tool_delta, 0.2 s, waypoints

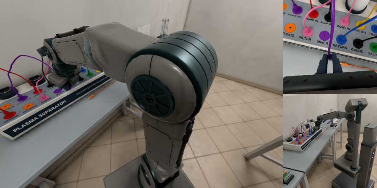R -341 320 391, -45 85 27, 34 -11 93, 12. Base. Camera 452, 0 69 73, 100 0 0

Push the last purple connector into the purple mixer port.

R543488517503521514488 B500500500
